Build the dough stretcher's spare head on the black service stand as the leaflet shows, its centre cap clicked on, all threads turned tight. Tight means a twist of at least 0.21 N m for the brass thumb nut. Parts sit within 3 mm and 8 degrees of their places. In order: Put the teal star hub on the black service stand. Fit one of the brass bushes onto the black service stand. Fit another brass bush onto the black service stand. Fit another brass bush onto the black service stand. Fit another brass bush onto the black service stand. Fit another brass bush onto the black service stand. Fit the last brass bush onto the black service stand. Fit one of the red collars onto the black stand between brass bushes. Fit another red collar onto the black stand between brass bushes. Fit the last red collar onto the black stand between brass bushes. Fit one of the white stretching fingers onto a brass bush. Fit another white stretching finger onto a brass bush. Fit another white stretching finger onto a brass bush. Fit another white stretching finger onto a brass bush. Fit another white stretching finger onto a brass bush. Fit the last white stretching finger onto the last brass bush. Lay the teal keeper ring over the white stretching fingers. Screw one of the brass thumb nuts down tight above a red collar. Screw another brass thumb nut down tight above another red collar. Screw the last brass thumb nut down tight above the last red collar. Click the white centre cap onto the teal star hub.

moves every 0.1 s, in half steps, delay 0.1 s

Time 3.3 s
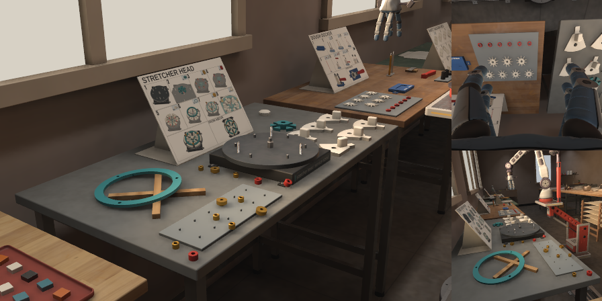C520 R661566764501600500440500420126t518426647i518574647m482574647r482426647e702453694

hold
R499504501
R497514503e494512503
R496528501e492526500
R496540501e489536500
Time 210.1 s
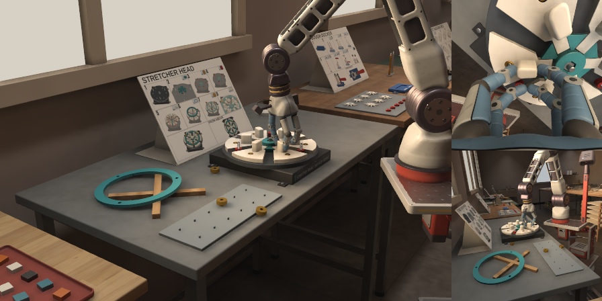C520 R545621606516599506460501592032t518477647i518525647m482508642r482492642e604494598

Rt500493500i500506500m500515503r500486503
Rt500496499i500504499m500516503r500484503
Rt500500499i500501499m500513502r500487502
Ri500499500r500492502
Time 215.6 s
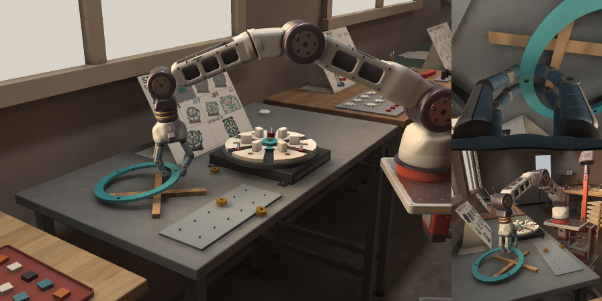C520 R465631577510599502403510478018t519485646i518518646m482518646r482485646e550544585

hold
hold
R503480500500502503500
R510460502500504503500
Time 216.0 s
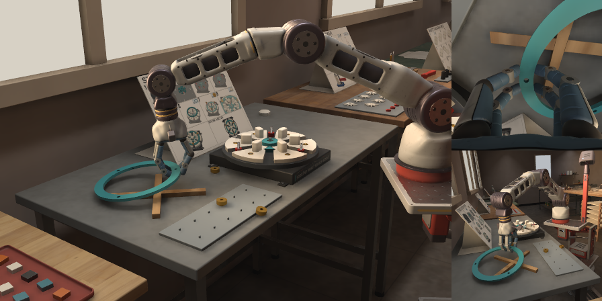C520 R465629577510599502403510479018t519485646i518518646m482518646r482485645e551543585

R539448512499510504500t500525487i500463479m500462478r500534481
R570454523499518504500
R597458531500524506500
R610476532500526506500
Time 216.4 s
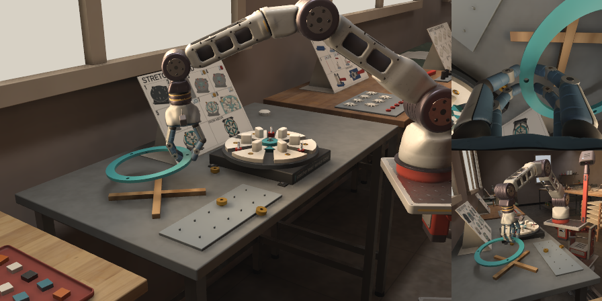C520 R479619581507600501401507491018t519485646i518519646m482518646r482485645e563524589

R616480535500530506500
R617486536500532506500
R617486536500534506500
R617486536500534506500
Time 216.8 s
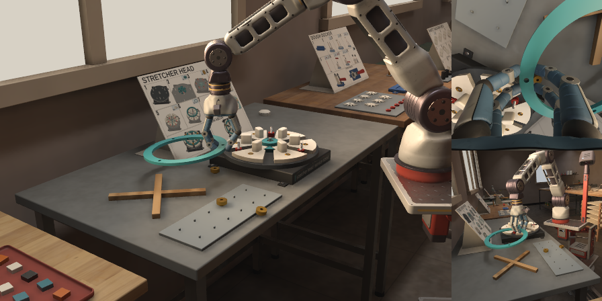C520 R504616589502600500401502515018t519485646i518519646m482518646r482485645e584504593

R616486535503534506500
R617486534503534506500
R616486535503532506500
R614486534501530504500
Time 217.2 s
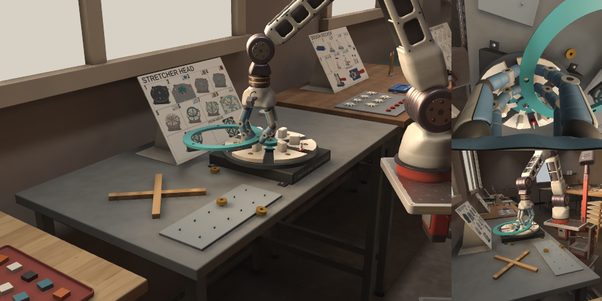C520 R529613598497600501408497539018t519485646i518519646m482518646r482485645e607493596

R607490532503528503500i501462478r501533482
R599494529503522503500
R583504525503516503500
R563514519504512501500
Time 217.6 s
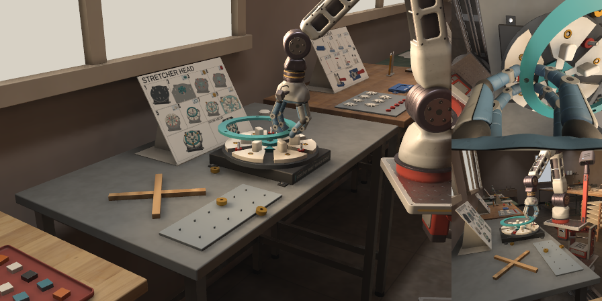C520 R551612605495600502416494555018t519485646i518518646m482518646r482485645e626487597

R534522512503508500500
R513524504
R504516501500502500500
hold
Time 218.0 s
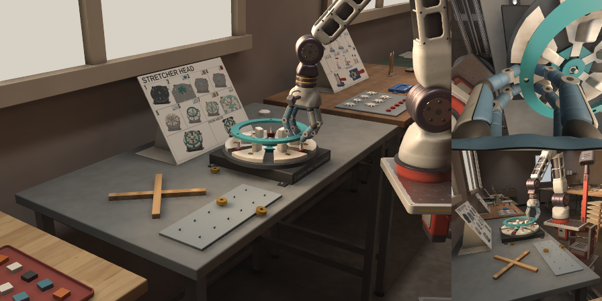C520 R555616606495600503418494558018t519485646i518518646m482518646r482485645e627487597

hold
hold
R497500500503500500500
R497502500504498501500
R500504500t499524488i501462478m501462477r501533482
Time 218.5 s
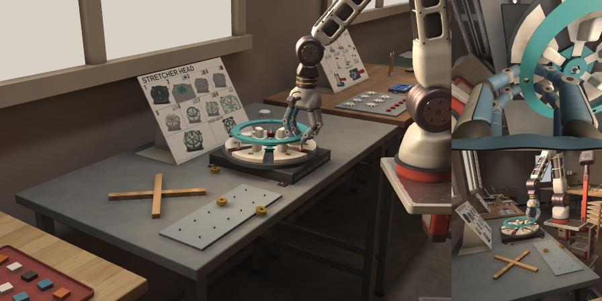C520 R555617606496600504419494558018t519485646i518518646m482518646r482485645e626487597

R500506500
R500510500
R500510500i501462477m501462477r501533482
R500510500
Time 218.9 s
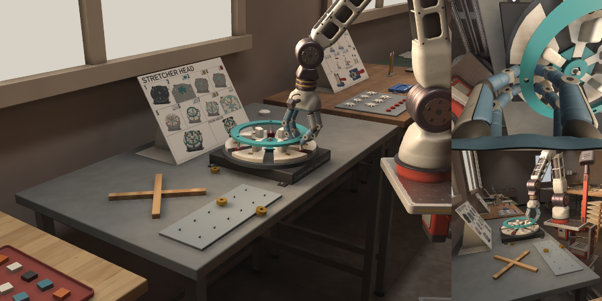C520 R555619606495600505418494557018t518485646i518518646m482518646r482485645e624488597

R500510500
R500510500
R500510500
R500510500
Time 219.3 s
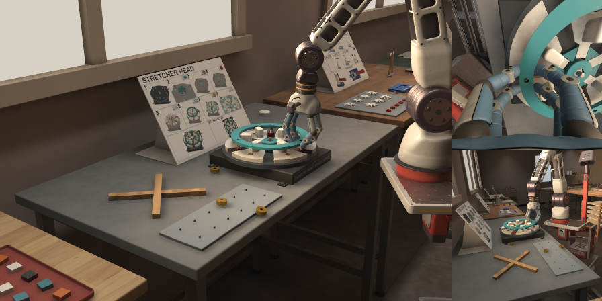C520 R555621606495600505418494557018t518485646i518518646m482518646r482485645e622488597

R500510500i501462477m501462477r501533482
R500510500
R500510500i501463478m501462478r501533483
R500510500i501462477m501463478r501533482
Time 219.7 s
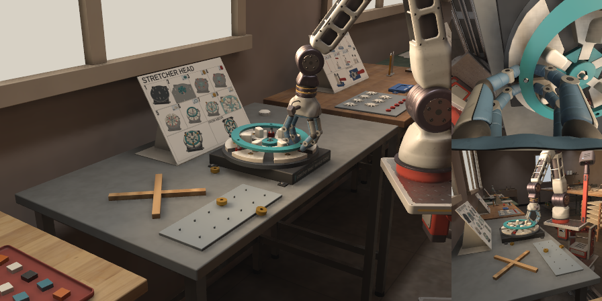C520 R555623606495600505418493557018t518484646i518518646m482518646r482484646e620489597

R499510501i501463478m501463478r501533482
R500500500i501463478m501463478r501533482
Ri501463478m501463478r501533482
Ri501463478m501463478r501533482
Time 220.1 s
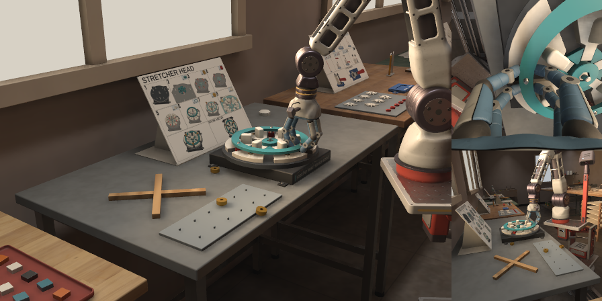C520 R555624606495600504418494557018t518484646i518518646m482518646r482484646e619489597

Ri501463478m501463478r501533482
Ri501463478m501463478r501533482
Ri501463478m501463478r501533482
R499500501t500518492i501472486m501472486r501525489
Rt500505498i500491497m500491497r500508498
Rt500499500i500500501m500500501r500500501
Ri500501500m500501500r500500499
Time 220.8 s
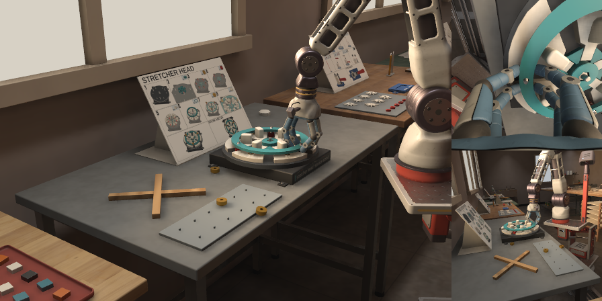C520 R555624606495600504418494557021t519483646i518520647m482519647r482483646e619489597

Rt500499500r500500499
Ri500500499m500500499r500500499
Rt500497500i500502499m500502499r500498500
Rt500496500i500503499m500503499r500497500
hold
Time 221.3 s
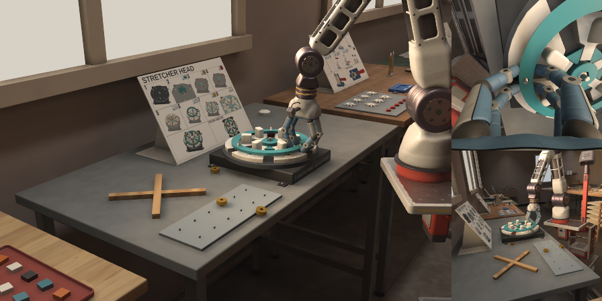C520 R555624606495600505418493557025t519481646i518521646m482521646r482481646e620489597

Rt500497500i500502500m500501500r500499500
R500496500
R500478500i500501501
R494460494t500501500
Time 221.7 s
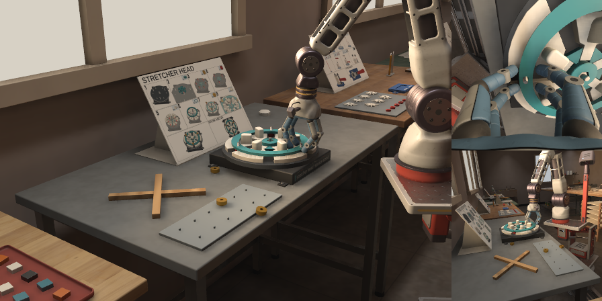C520 R555623606495600505418493557030t519478646i518523646m482523646r482479646e621488597

R472450471500498497500t500500501i500499500r500499500
R448454447503494494500t500497500i500502500m500503500r500496500
R429478430504492493500t500496500r500495500
R416502420506490492500t500497500
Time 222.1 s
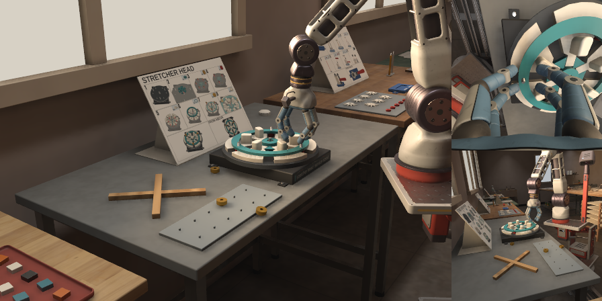C520 R549614600496600506417494555031t519477646i518524646m482523646r482478646e623488595

R412516416507488493500
R413520414507488493500
R413522414507488493500
R412522416509486492500
